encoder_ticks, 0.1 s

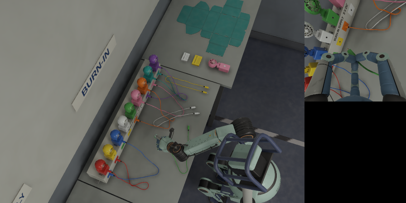R joints -32 -2 113 -70 49 -91, 514 104 134, 68 -33 -66, -67 10 -74, 1, tips 0 -7 130, 9 4 133, -9 4 133. Torso joints 53. Base. Camera 211 709 1868, 22 -42 -88, -92 -40 -4
1689,2021,3338,1252,2606,1011,1,0,-7,130,9,4,133,-9,4,133,53,0,0,2048

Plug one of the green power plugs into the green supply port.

1679,2088,3285,1209,2586,963,0,0,-1,127,-4,-2,123,4,-2,123,53,0,0,2048
